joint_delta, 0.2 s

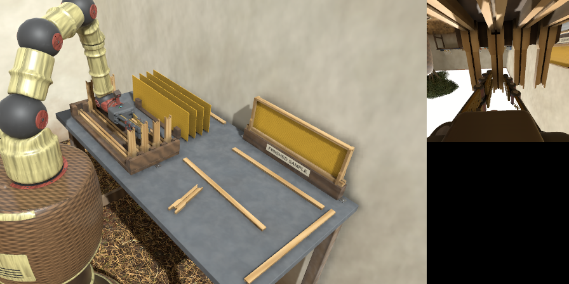R joints 0 39 33 97 -54 96 -8, 353 -222 146, -60 -80 0, 80 -60 0, 26. Torso joints 265. Base. Camera -699 -638 895, 81 11 -58, 19 -98 8

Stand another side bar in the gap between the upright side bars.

R500506501495500498502489 B500500500
